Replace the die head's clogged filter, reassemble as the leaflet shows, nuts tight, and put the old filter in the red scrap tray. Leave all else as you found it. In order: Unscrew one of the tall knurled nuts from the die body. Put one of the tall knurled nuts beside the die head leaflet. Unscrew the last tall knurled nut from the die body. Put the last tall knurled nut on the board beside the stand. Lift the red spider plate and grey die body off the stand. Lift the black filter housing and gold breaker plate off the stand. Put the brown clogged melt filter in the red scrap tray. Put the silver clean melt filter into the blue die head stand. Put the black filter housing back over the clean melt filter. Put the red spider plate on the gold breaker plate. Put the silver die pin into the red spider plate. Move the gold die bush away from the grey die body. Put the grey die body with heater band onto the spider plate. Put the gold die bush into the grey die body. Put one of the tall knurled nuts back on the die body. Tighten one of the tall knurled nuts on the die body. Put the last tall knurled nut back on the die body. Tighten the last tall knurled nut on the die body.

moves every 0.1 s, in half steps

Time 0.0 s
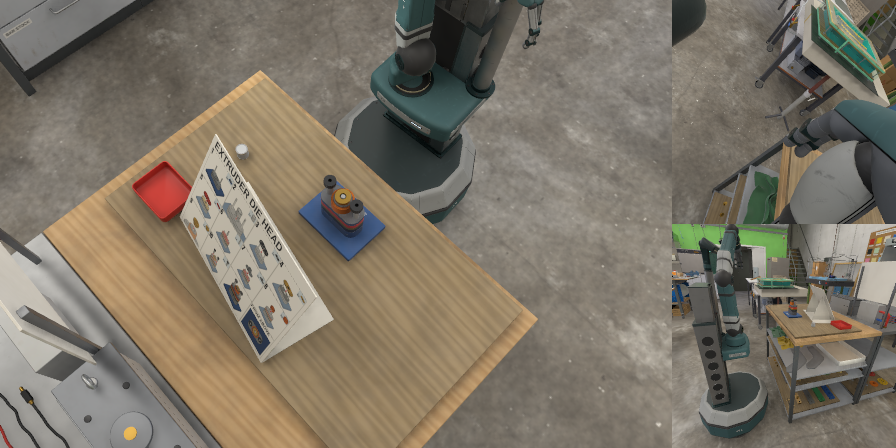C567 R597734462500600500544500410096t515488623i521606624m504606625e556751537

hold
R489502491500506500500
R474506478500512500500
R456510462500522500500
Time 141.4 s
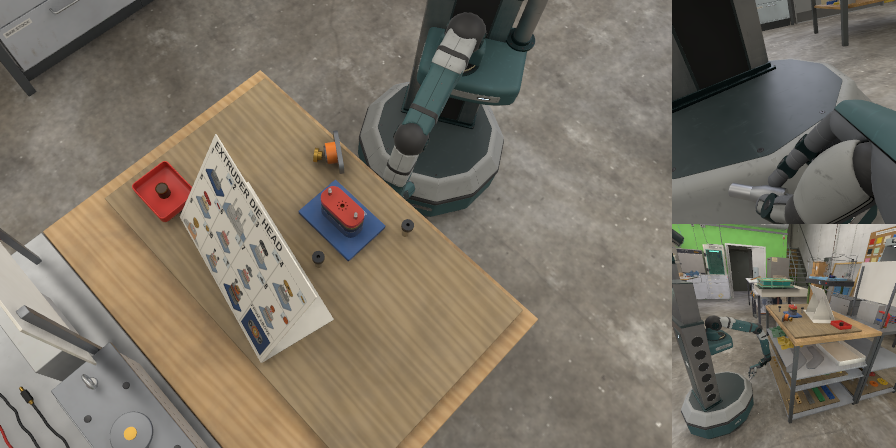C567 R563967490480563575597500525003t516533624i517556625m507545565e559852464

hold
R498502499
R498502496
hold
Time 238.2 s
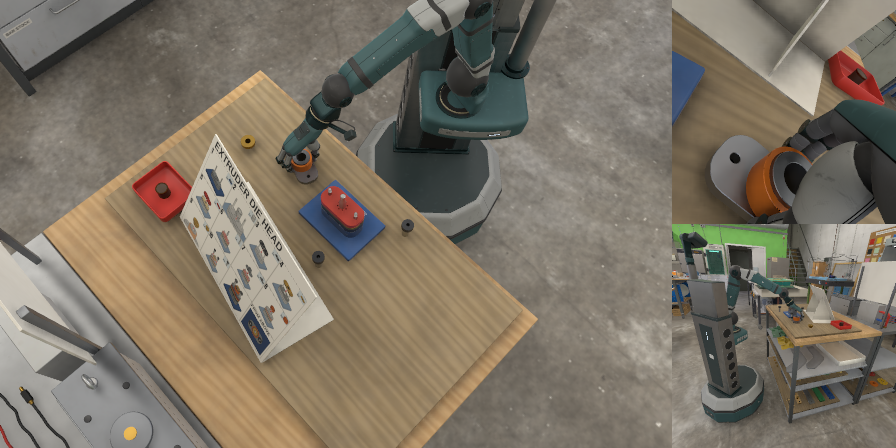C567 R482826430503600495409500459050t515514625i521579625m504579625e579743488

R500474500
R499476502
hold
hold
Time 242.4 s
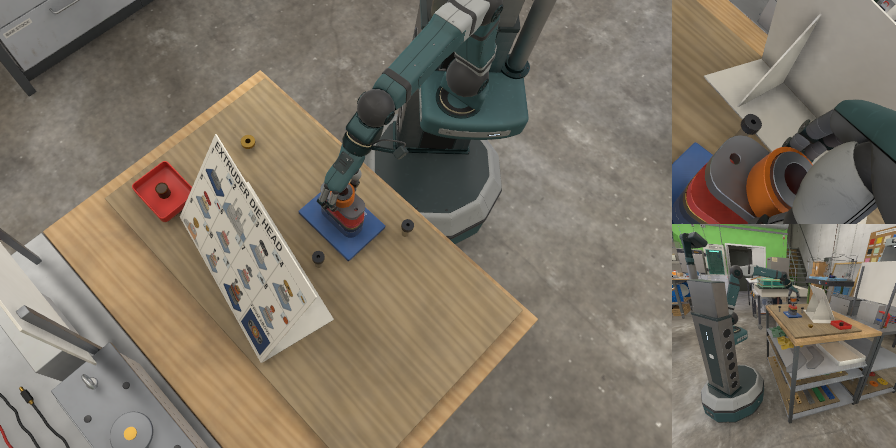C567 R507797391504600494427499432050t514514625i521578625m504579625e583743483

R500504500
R500506500
R500508500
R502508501
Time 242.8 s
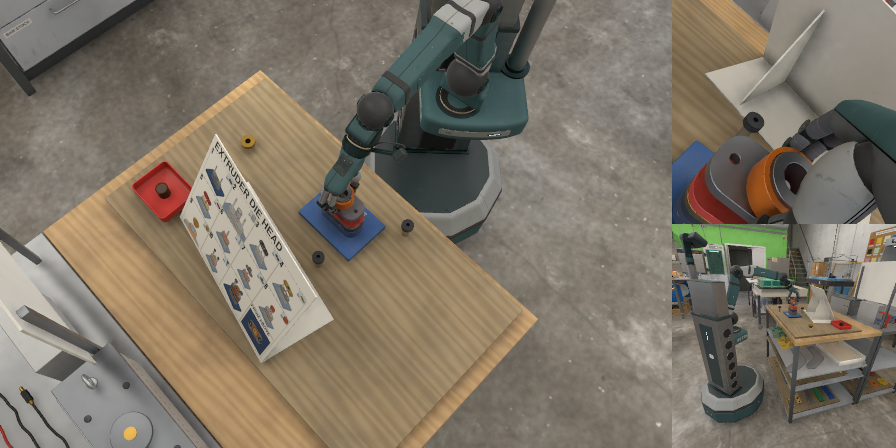C567 R507799391504600494427499432050t514514624i521578625m504579625e583743482

hold
hold
R500492500500500500500
hold
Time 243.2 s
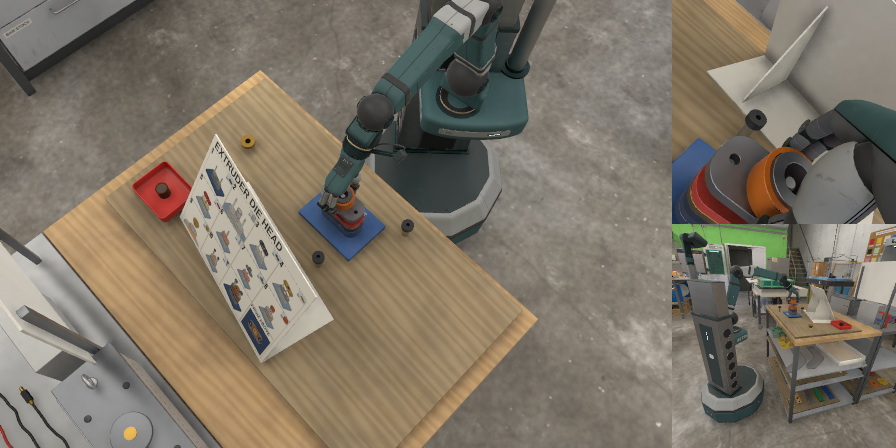C567 R507800391504600494427499432050t514514624i521578625m504579625e583743482

hold
R500498503
hold
R499498504
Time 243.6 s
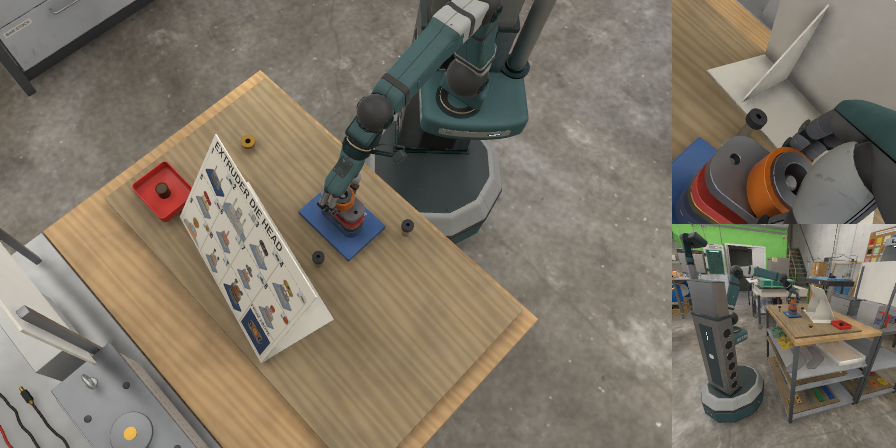C567 R507801391504600495427500432050t514514624i521578625m504579625e583743482

R500498506
R498498506
R493498502
R494498498
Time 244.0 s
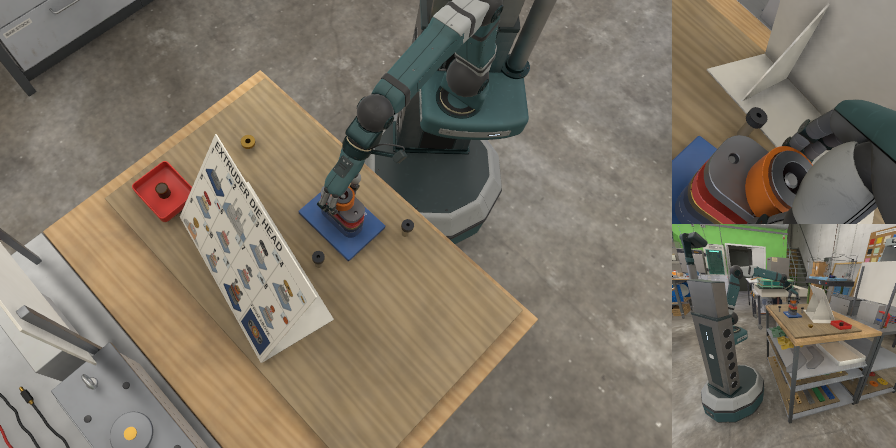C567 R507801391504600495427499432050t515514625i521578625m504579625e582743482

R498498496
R504498495
R505498497500498500500
R507496501
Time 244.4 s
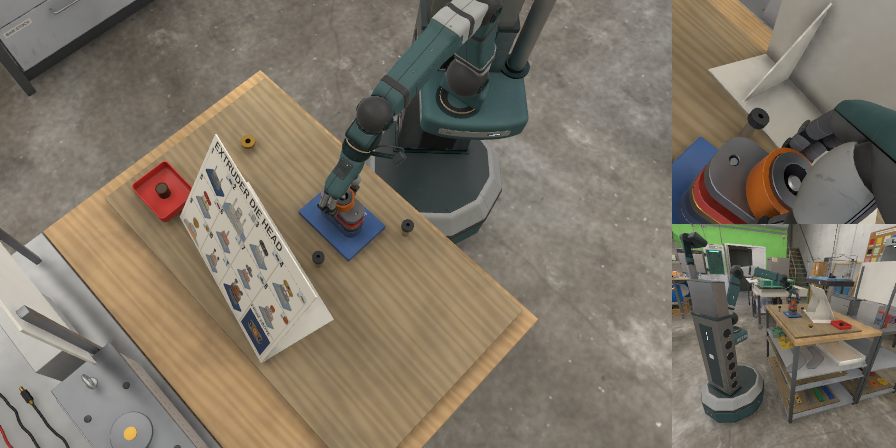C567 R507802391504600495427500432050t514513624i521578625m504578625e582743482

R506496505500500500500
R501496508
R498498509500502500500
R495498506
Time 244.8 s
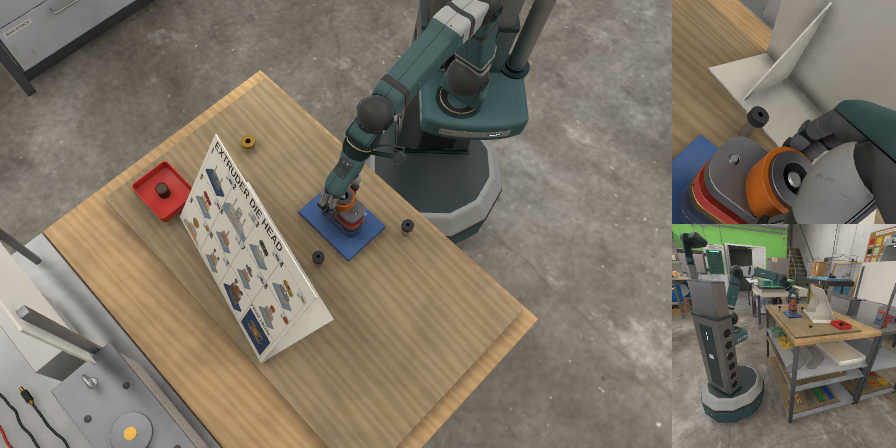C567 R507802391504600494427499432050t514514624i521578625m504579625e583743483

R495500503
R497502500
R501504498
R501506498
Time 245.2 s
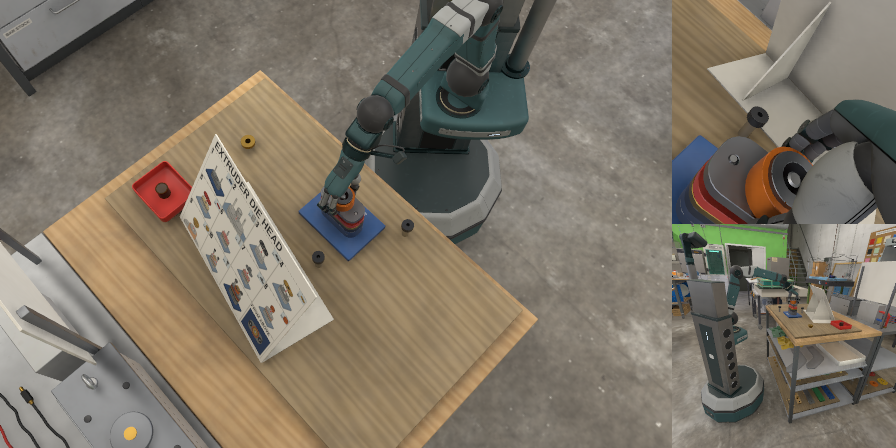C567 R507802391504600494427499432050t514513624i521578625m504578625e583743482

Rt504538489i499476494
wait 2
R498498499
R496490499
R496490502
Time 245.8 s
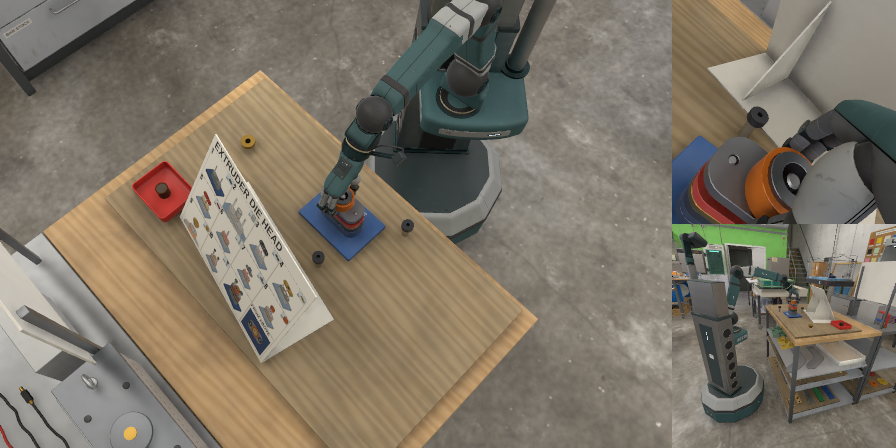C567 R507802391505600495427500432050t515513624i521578625m504578625e582743482

R498492506
R500494506
R503494505
R506494502500500500500
